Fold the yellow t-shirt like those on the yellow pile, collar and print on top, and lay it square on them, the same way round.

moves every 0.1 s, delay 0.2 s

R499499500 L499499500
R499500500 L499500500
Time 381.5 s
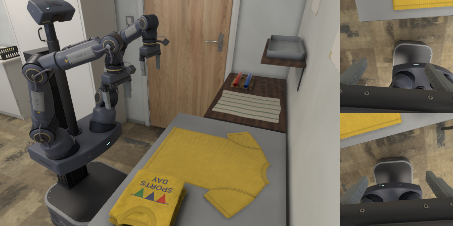C529 R448604465500600500447500415110e373570469 L475597536500600500447500415110e427570588

hold
Re498494499 Le499495502
Re497490499 Le498491503
Re496489499 Le497489504
Re497488499 Le497489504
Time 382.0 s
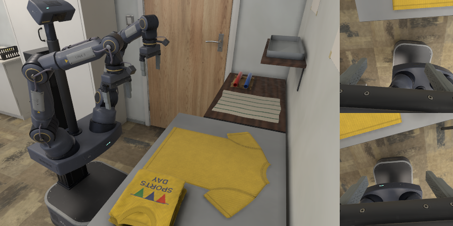C529 R448604465500600500447500415110e373568469 L475597536500600500447500415110e426568589

Re496486498 Le497487504
Re496484498 Le497484504
Re496482498 Le497482504
Re496481498 Le497481504
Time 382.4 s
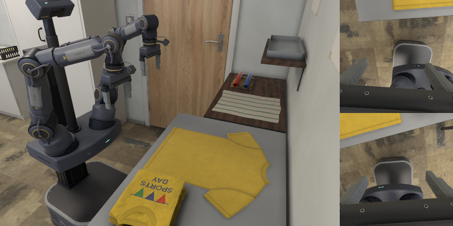C529 R448605465500600500447500415110e371562468 L475597536500600500447500415110e425562590

R499500500e497480498 Le497480504
Re497479499 Le497480504
Re498479499 L499500500e497479503
Re499479498 Le498479503
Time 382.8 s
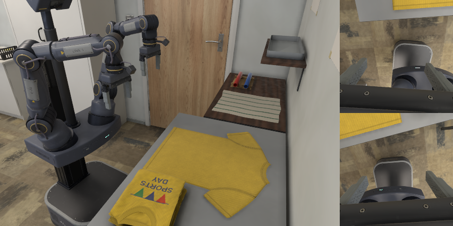C529 R448605465500600500447500415110e370554468 L475597536500600500447500415110e423554592

Re499480498 Le499480503
Re500480499 Le499480502
Re500480499 Le499480501
Re501480499 Le499480501
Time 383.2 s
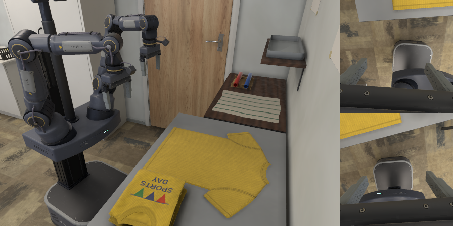C529 R448605465500600500447500415110e369545467 L475597536500600500447500415110e423545593

Re501480499 Le500479501
Re502480499 Le500479500
Re503480499 Le500479500
Re503480499 Le501479499
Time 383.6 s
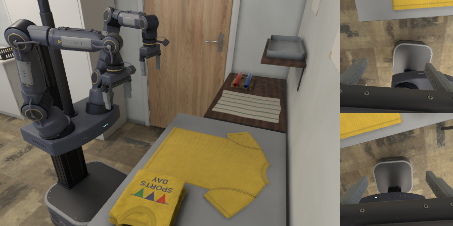C529 R448605465500600500447500415110e370536467 L475597536500600500447500415110e423536593

R499499500e503483499 L499499501e501482499
Re502486499 Le501486499
Re502490500 Le501489499
R499498501e502492500 L499498500e501491499
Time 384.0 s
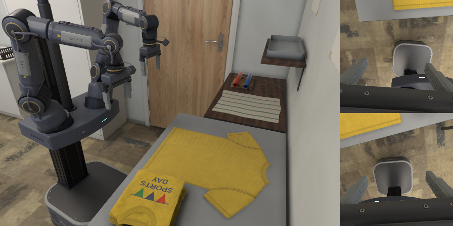C529 R448605464500600500447500415110e371529466 L475597536500600500447500415110e423528593

Re501494500 Le501494499
hold
hold
hold
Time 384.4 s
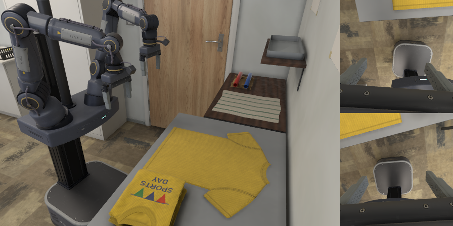C529 R448605465500600500447500415110e372526466 L475597536500600500447500415110e423525593

hold
B502500501
B510501503
B523503507
B536505512
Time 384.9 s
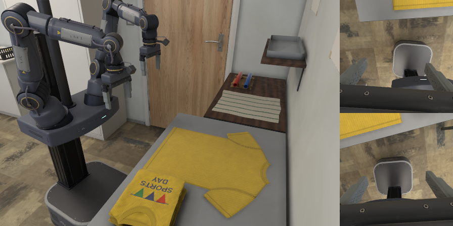C529 R449604465500600500448500415110e373526466 L476597536500600500448500415110e424525592

L502501499 B547506516
B554507518
B560508519
B562508520
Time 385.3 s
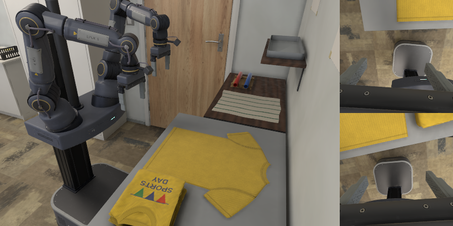C529 R473605460500600500452500412110e394526458 L497597532500600500452500412110e439525587

B563508521
B561508521
B556508519
B549507516
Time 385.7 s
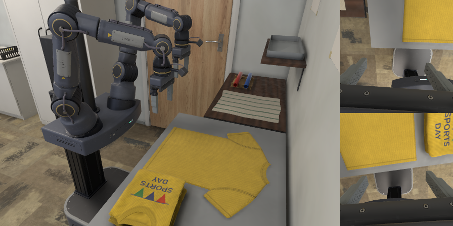C529 R503605456500600500457500410110e424526449 L522597529500600500457500409110e461525581

B538505512
B527503509
B514502505
hold
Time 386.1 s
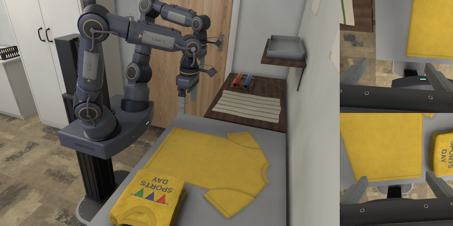C529 R519605455500600500461500408110e443526445 L536597529500600500461500408110e475525578

hold
hold
hold
hold
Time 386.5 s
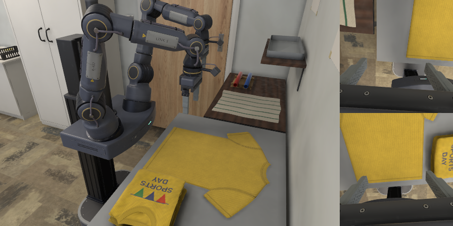C529 R519604455500600500461500408110e444526445 L536597529500600500461500408110e476525578

hold
hold
R497503506 L505503497
R496506513500500500495 L512507494500500500495
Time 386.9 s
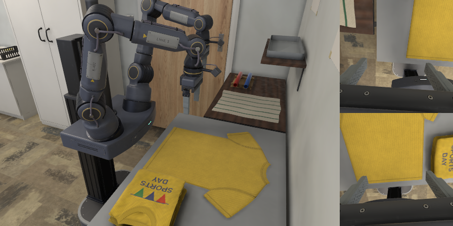C529 R520604455500600500461500408110e444526445 L536597529500600500461500408110e476525578

R495509518 L518510492
R494511522500500500490 L521512491500500500491
R493513525 L524514490
R493515528500500500490 L527516488500500499493
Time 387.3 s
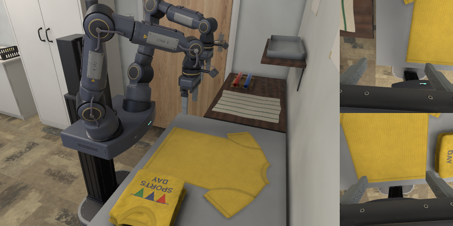C529 R517609463500600500461500408100e445526447 L545602525499600500461500408101e483526573

R492517530 L529519487
R491518532500500500494 L530521487500500499494
R491521533 L532523486
R492522534500500499494 L533524485500500500494
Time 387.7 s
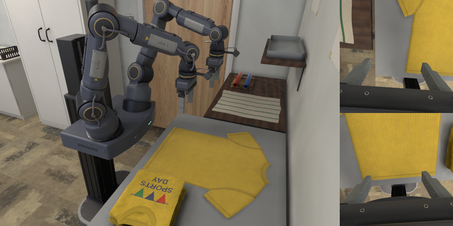C529 R515616475499600500461500408088e447526451 L556609521500600500461500408090e495529565

R492523533 L532526485
R492524532501500500493 L531527486499500499494
R492526532 L530528486
R493526531500500500493 L529529487500500499493
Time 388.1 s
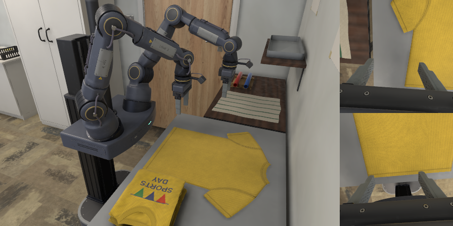C529 R512626489500600500460500408075e452527458 L571621514499600500461500408078e509537555

R493527529 L527530487
R494527526500500500493 L525530488500500499494
R495526523 L522529489
R496525521501500499494 L520529490500500500494
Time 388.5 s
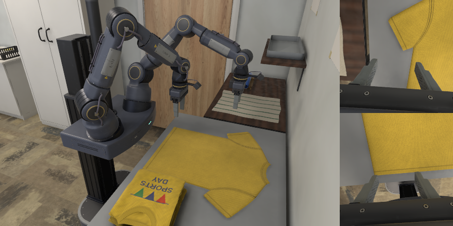C529 R509638502500600499460499408061e459530468 L583634509500600500461500408065e521548547

R496525519 L517528491
R497524517500500500494 L515528492500500499495
R498523514 L512526493
R498522512500499500496 L510525494500500499496
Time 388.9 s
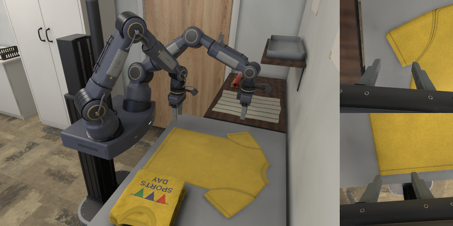C529 R508649510500600500460500408049e465535476 L591647505500600500461500408054e529559542

R499520509 L508522495
R499518507501500499497 L506520496499500500497
R499516505 L504518497
R499514504 L503516497
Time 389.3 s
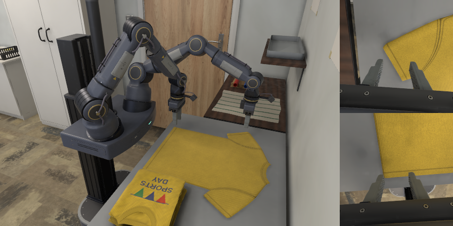C529 R508660515500600500461500408042e469540482 L596659503500600500461500408047e533567539

R500511504500500500500 L502513497
R500508502 L501509498
R499504501 L500505499
R499501500500500500497 L499501500501500499497
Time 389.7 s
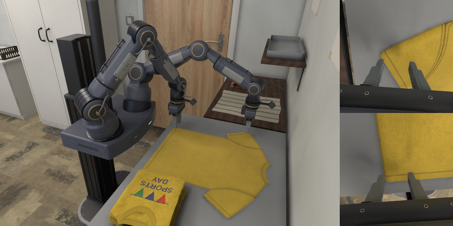C529 R508664516500600500461500408042e472543485 L597664502500600500461499408047e535572537

L499499500501500499497
L499498499500500500500
hold
L498499500
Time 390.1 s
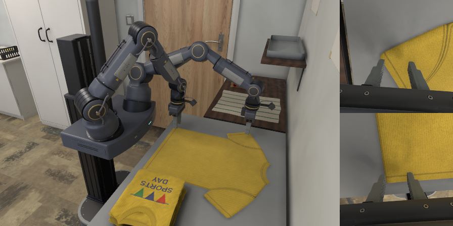C529 R508664516500600500461500408039e472543485 L597664502500600500461500408044e535572537

hold
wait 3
R498499499
L498498499
R498499499
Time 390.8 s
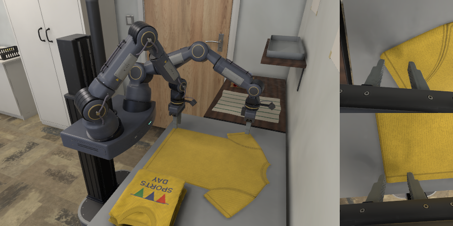C529 R508664516500600500461500408039e472543485 L597664502500600500461500408044e535572537

hold
hold
hold
R499501500 L499500500
R499502500 L499502500
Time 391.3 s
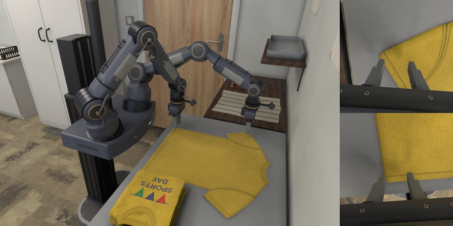C529 R508664516500600500461500408039e472543485 L597664502500600500461500408044e535572537

R499505500 L499505500
R499507499 L499507500
R499509499 L499508500
R499510499 L498509499
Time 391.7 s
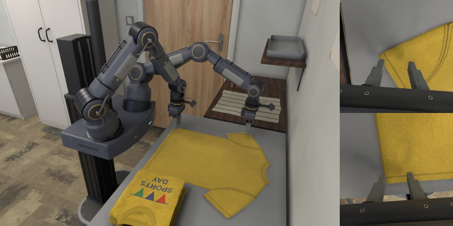C529 R508667516500600500461500408039e473544486 L597667502500600500461500408044e535573537

R499509500 L498509499
R499508500 L499508500
R499506500 L499505500
R499504499 L499503500
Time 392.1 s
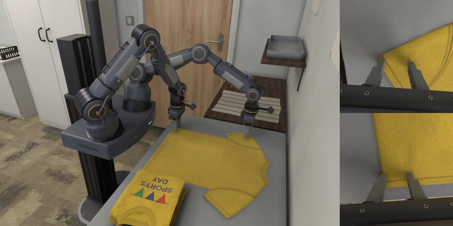C529 R508671516500600500461500408039e475546488 L597671502500600500461500408044e536575536

hold
L499500500
hold
hold
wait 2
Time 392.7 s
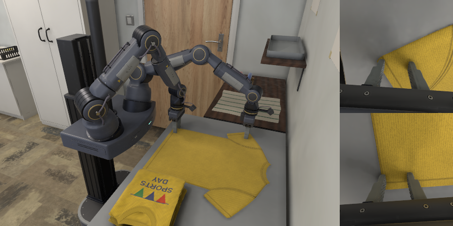C529 R508672516500600500461500408039e476547488 L597671502500600500461500408044e536576536

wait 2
R499501500 L499500499
R499501500500500500495 L499501499500500500494
R498501499 L498501499
R498501498500500499490 L498501498500500500490
R498501497 L498500497
R498501498500500500497 L498500497500500500496
R498501497 L497501496
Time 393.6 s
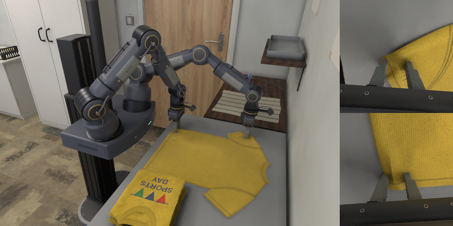C529 R507672516500600500461500408029e475547488 L597671502500600500461500408034e536576536

R498501497501500500497 L497501497500500500495
R498501497 L497500497
R498502498500500500496 L498501497500500500495
R498501497 L498501497
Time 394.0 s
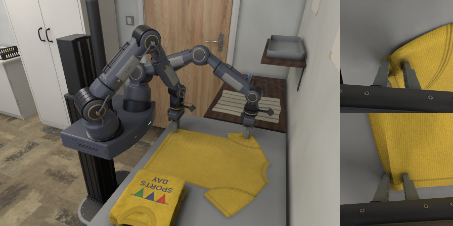C529 R507672515500600500461500408023e475547487 L596671501500600500461500408025e536576535

R498501497500500500496 L497500497500500500496
R497502497 L497500496
R497501497500500500496 L498501497500500499495
R497501497 L498501497
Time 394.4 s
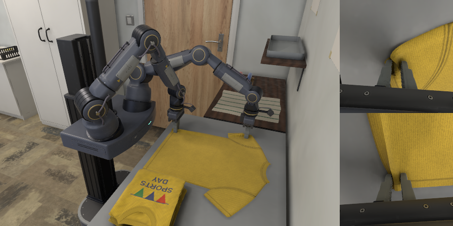C529 R507672514500600500461500408015e475546487 L596671500500600500460500408016e536576534

R498502497500500500494 L497500497500500500494
R497501496500500500494 L497501496500500500494
R497501496 L497501495
hold
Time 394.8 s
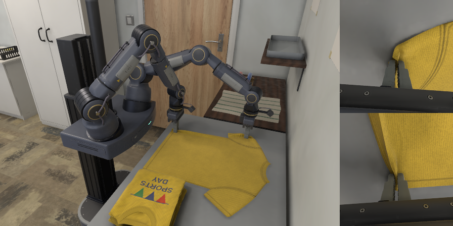C529 R506672513500600500461500408004e475546486 L595671498500600500461500408004e536576534

R498501498
hold
hold
hold
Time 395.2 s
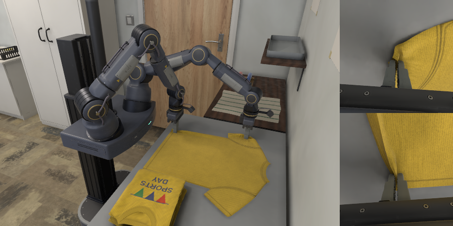C529 R506672512500600500461500408004e475546486 L595671498501600500461501408004e535576533

R498498498501500500500 L497494497
R498495497502500499500 L496487494
R497493497503500498500 L495481490500500499500
R497492497504500498500 L494478489
R497491496505500498500 L493476487501500498500
R497490495506500498500 L492475485501500498500
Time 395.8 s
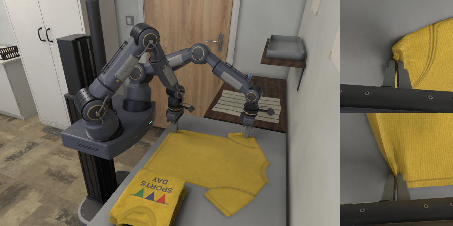C529 R505670511502600503461504408004e474543482 L594666495501600500460501408004e533571532

R497489495507500497500 L491473481501500498500
R497490494507500496500 L490473480501500498500
R496490493508500496500 L489474479501500497500
R496490493508500497500 L489476478501500497500
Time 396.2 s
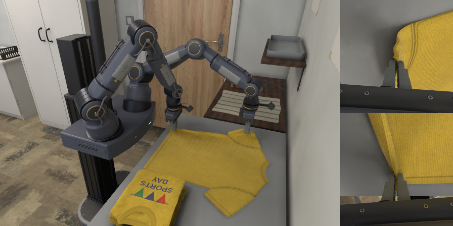C529 R505665509506599513461514409004e472539473 L591655488504600502461503408004e529565528

R496491493509500497500 L489479476501500497500
R496493493509500496500 L488482475501500497500
R496494493510500495500 L487486474502500497500
R496495493510500495500 L487491473502500497500
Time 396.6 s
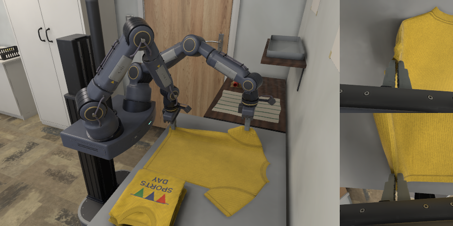C529 R503662506510596525462527412004e470537461 L586646478508600503461506408004e524561523

R496497492510500496500 L488497473501500497500
R495500492510500496500 L488501474501500497500
R495501492510500496500 L488506475501500497500
R496502493510500496500 L487511475501500497500
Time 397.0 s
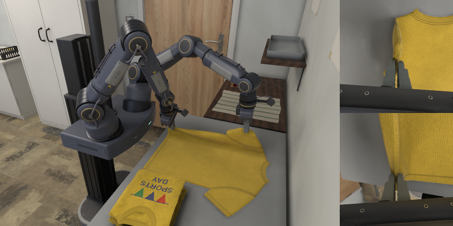C529 R502660503517591539464542417004e471540445 L582643466513599505461510408004e520562515

R496504494509500496500 L488515476501500496500
R496505494509500496500 L489518477501500496500
R496505494508499496500 L490520479501500497500
R497506494508500497500 L490522480501500498500
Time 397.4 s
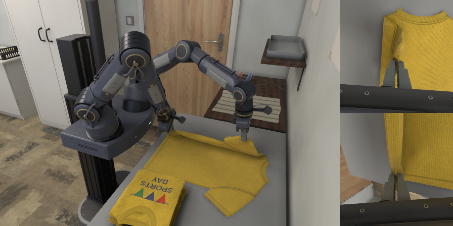C529 R500661499522583551467556424004e472548428 L577648455518598507462513409004e517567506

R497506496507500497500 L491523483501500498500
R497506497506500497500 L492522484500500498500
R497506497505500498500 L493520486500500498500
R498505497505500498500 L495518490
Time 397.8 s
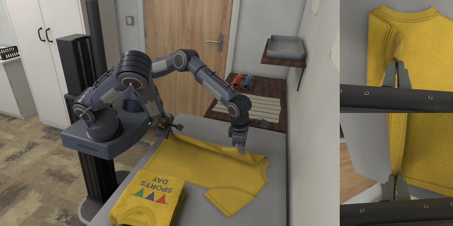C529 R499664497526575561471566431004e472558415 L573659446521597509463516409004e515575499

R498504498504500498500 L496514493500500499500
R498503499 L496511494500500499500
R499502500 L498505497
R500501501500500500500
